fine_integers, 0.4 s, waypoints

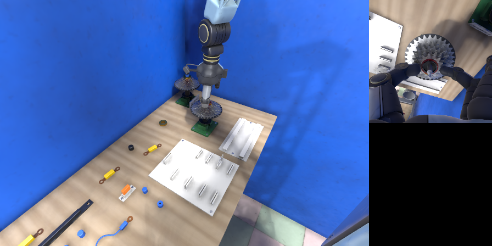R 697 -139 142, 1 1 -100, 70 -71 0, 40, tips 0 -33 158, 30 123 159, 0 30 160, -30 122 159. Camera 184 282 597, 64 -39 -66, -53 -85 -1
69728,-13890,14151,-29006,-11879,-270,4038,0,-3327,15828,3034,12262,15855,0,3041,16018,-3034,12172,15932

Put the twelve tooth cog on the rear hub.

69730,-13889,14393,-28942,-11771,-177,4049,0,-3471,15835,3034,12414,15693,0,3198,16013,-3034,12404,15773
